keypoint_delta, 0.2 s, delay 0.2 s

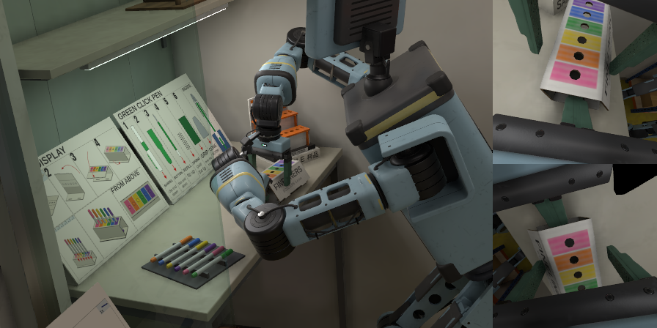R -12 770 1802, -6 100 4, -83 -7 55, 100. L -33 806 1755, 37 73 57, 84 0 -55, 0. Base. Camera 824, -4 37 93, 99 10 0

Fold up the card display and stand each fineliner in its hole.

R520511486457508529491483507 L500511502502503494495504499 B500500500
